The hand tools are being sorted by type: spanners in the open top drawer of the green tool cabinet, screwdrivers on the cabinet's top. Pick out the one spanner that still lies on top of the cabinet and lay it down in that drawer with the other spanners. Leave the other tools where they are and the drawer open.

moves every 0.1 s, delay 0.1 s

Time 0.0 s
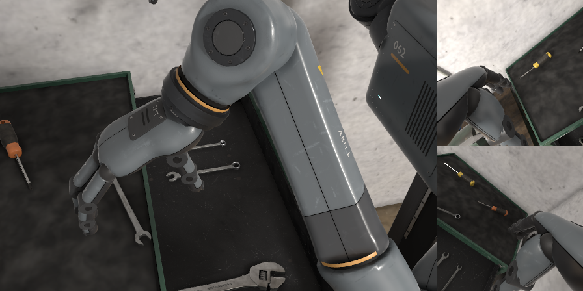C544 R488598457500600500402500478096t517487622i529606624m506607625r482607621e575569521 L483600337500600501597500522096t517513622i529394623m506393625r482393621e554618304

hold
Lm500502500
Lm500519499r501511502
Lm500544486r504542495
Li500501500m500555464r505563468
Lm500542457r504552450
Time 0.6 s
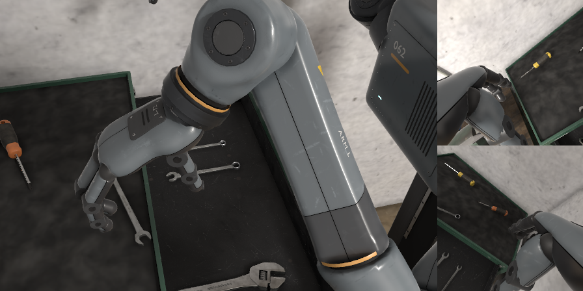C544 R488598457500600500402500478096t517487622i529606624m506607625r482607621e575569521 L483600337500600501597500522086t517513622i529394624m506426618r485422621e554618304

Lm500519469r501525456
hold
Lm500502493r500501493
Li500501501m500500495r500499495
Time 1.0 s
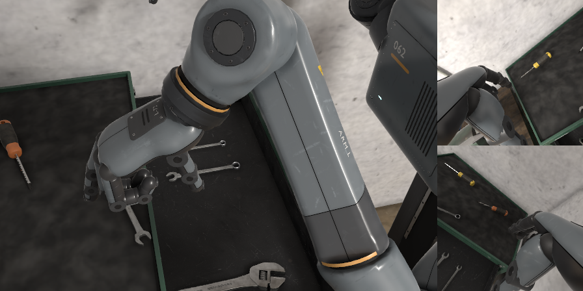C544 R488598457500600500402500478096t517487622i529606624m506607625r482607621e575569521 L483600337500600501597500522071t517513622i529395624m506456579r487461571e554618304

L500506505500498500500t500494502i499511502e503500497
L500515514500495500500t500489502i498517500e506497493
L499524522500493500500t500488502i499514499e508493490
L499530526500491500500t500489499i499510492e507488490
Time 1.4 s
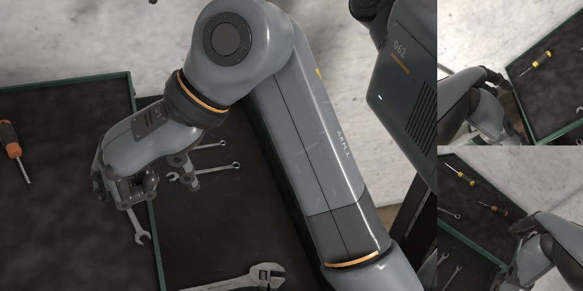C544 R488598457500600500402501478096t517487622i529606624m506607625r482607621e575569521 L483606342500600501596500528053t517503624i527411624m506456575r487460567e556617302

L499533528500490500500t500491494i499510486e505486492
L499533530500490500500t500490490i499510486e501483496
L499533530500490500500t500488485i500503493e497481500
L499534529500490500500t500490490i500500499e494482504
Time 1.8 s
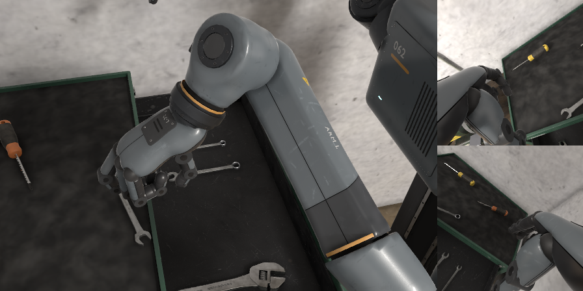C544 R488598457500600500402500478096t517487622i529606624m506607625r482607621e575569521 L482619353500600500591500541036t517491617i527423610m506456575r487460567e557612300

Re501496499 L499534529500490500500t500498501i500503498m500500499r500500499e491481508
L499533530500490501500t500501500i500502499m500501500e487483512
L499532528500491501500t500500499i500501500e485495516
L499530527501491500500t501493495i500504499m500500498r500500498e484498518
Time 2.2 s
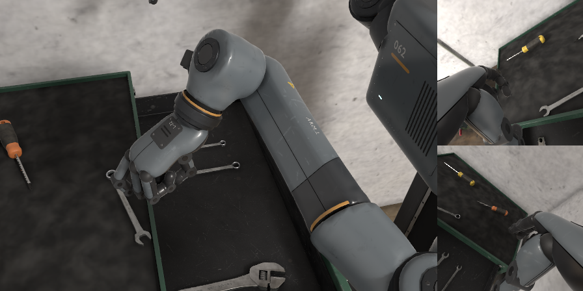C544 R488598457500600500402500478096t517487622i529606624m506607625r482607621e575569521 L482633366500600499584500554029t517486612i527424609m506456575r487460566e553604303

L499526523501493500500t500498497i500501500m500499500r500500501e486498516
L499521519500495500500t500499500i500504499m500500499r500500501e489500515
L500514512t499502499i500498500m500500501e493503510
L500505505t500501499i500498500m500500501e496503505
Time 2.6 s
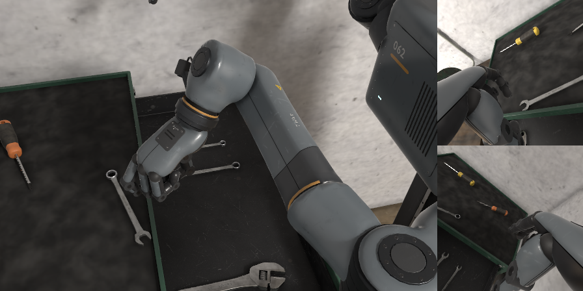C544 R488598457500600500402501478096t517487622i529606624m506607625r482607621e575569521 L482644375501600500579500562025t517483609i526427609m506456574r487460567e547604311

hold
hold
L499501500
L488508504t500495500i500505500
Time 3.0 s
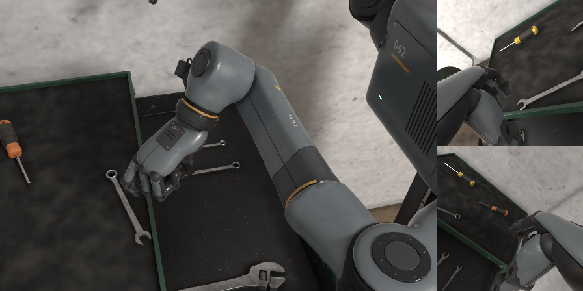C544 R488598457500600500402500478096t517487622i529606624m506607625r482607621e575569521 L482645376500600500579500562027t517484608i527424609m506456575r487460567e547604312

L477516508500499500500
L470523511
L468528511t500497500i500505500
L472530509
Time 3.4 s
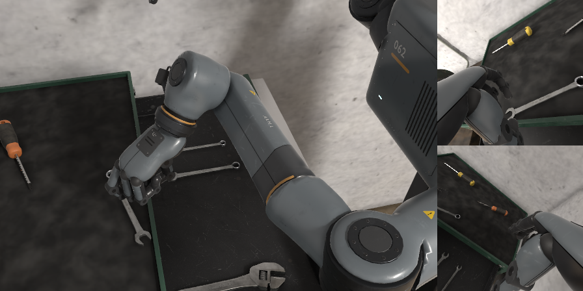C544 R488598457500600500402500478096t517487622i529606624m506607625r482607621e576569521 L472652380501600500578499563020t517479608i526429609m506456575r487460567e543607318

L480529507t500498500
L488527504t500498500e496510511
L493525502t500497500e498509507
L496521501t500499499i500503499m500500499e500508503
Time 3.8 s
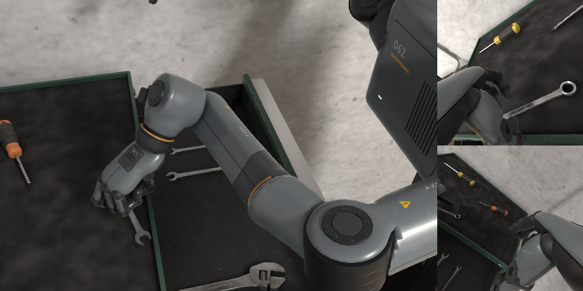C544 R488598457500600500402500478096t517487622i529606624m506607625r482607621e576569521 L464664382501600499578500563015t518476608i526433609m506456575r487460567e540612325

L499516501t500499500i500500501m500501500
L500511500t501498500i500502500m500500499
L501511499t501499501i500499501m500500501
L500511499i500499500
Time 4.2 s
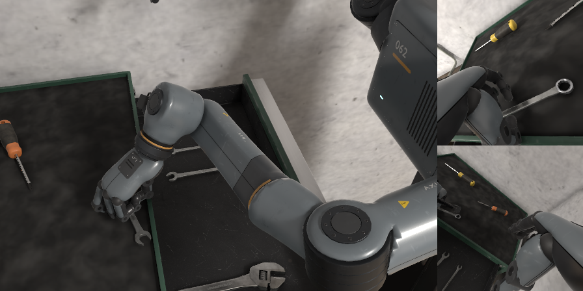C544 R489598457500600500402500478096t517487622i529606624m506607625r482607621e575569521 L464667383500600501578499562012t517474607i526434609m506456574r487460567e540614326

hold
Lt501498501i500503500
L500509498499499501500t501496501i500505500
L500507498
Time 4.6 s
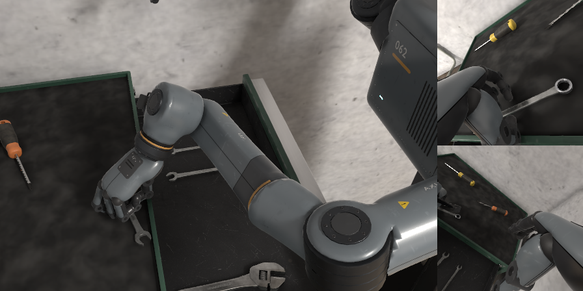C544 R489598457500600500402500478096t517487622i529606624m506607625r482607621e575569521 L464667383501600501578499562012t517474607i526435609m506456575r487460567e540614326

Lt501495500i500505500
Li500505500
Li500505500
Lt500496500i499505500
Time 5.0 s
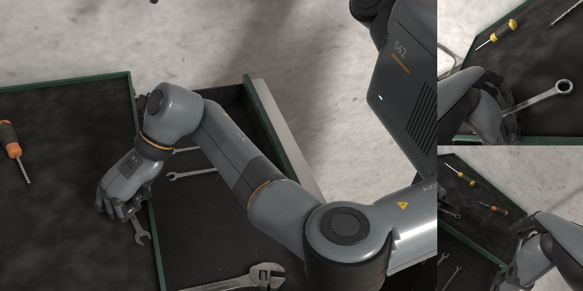C544 R488598457500600500402500478096t517487622i529606624m506607625r482607621e575569521 L464667383500600501578499563005t517471608i525442609m506456575r487460567e540614326

Li499505500
Lt500496500i499505500
Lt500495499i500499499
L500506498t500494499
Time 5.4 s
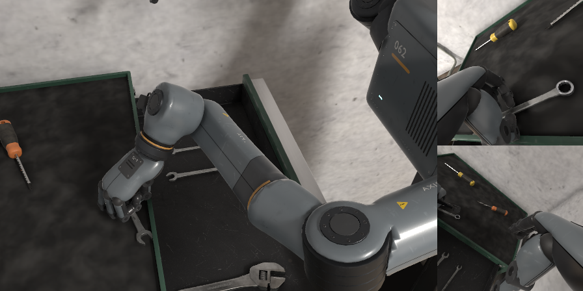C544 R488598457500600500402500478096t517487622i529606624m506607625r482607621e575569521 L464668383500600501578499563002t517470608i524447609m506456575r487460567e540614326

Lt501494499
Lt501494500
Lt501500500i500501500m500500499
Lt501499499i500505498m500500498r500500499
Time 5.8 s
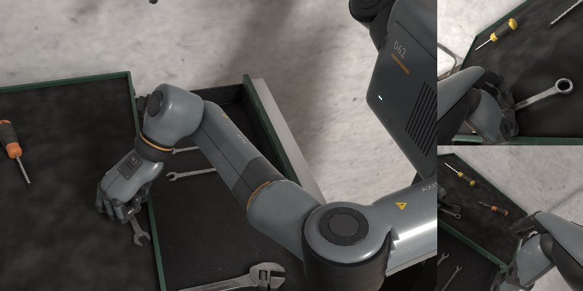C544 R488598457500600500402500478096t517487622i529606624m506607625r482607621e575569521 L463668383500600501578500563000t517464607i525443609m506456575r487460567e540614326

Lt500499499m500500497r500500497
Lm500500497
Lt500497499m500500497r500500497
Li499505498m500500497
L501503500t501496499i500506497m500500497r500499498
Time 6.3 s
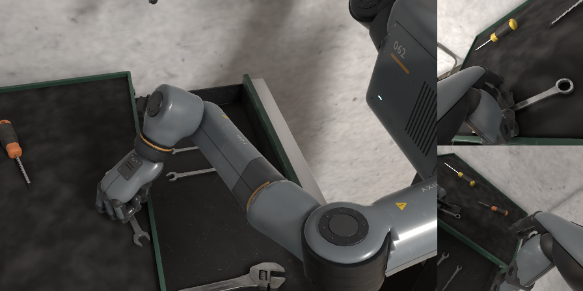C544 R488598457500600500403500478096t517487622i529606624m506607625r482607621e575569521 L463668383500600500577500563000t517465607i525444609m506456572r487460564e540614326

L501498500
L502491500t501495498i500507496m500500498r500499498
L501482500t501493497i500508496m500500498r500500498
L500475500m500500497r500500497
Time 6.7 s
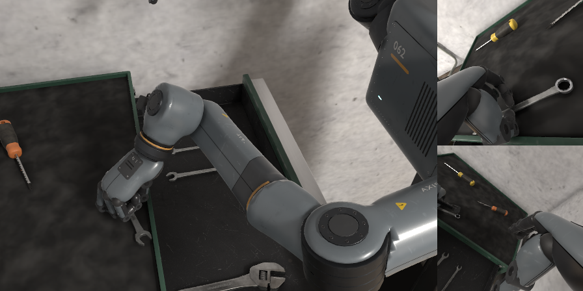C544 R488598457500600500402501478096t517487622i529606624m506607625r482607621e575569521 L464667383500600500578500563000t517465607i525444609m506456569r487459562e540614326

L501472500t501495498i500505498m500500497
L501474500t501494497i500506496r500499498e499486499
L500484500t501493497i500507496m500499498r500499498
Lt501491496i499508495
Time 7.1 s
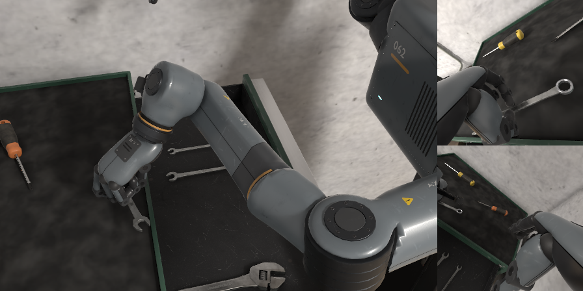C544 R488598457500600500402500478096t517487622i529606624m506607625r482607621e575569521 L464656383500600500578500563000t517465608i525445609m506456565r487458559e540609325

Lt501490495i499509494
Lt501489495i499510494r500499499
L502499501500501500500i499511493
L508494505500508500500t502488494
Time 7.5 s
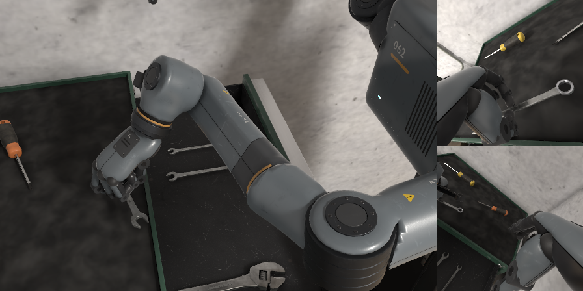C544 R488598457500600500402501478096t517487622i529606624m506607625r482607621e575569521 L464655383500600500578500563000t517465608i525445609m506455564r486457557e540608325

L515490510500516500500m500500499
L519490512500519500500
L520493513500519500500
L521495513500519499500
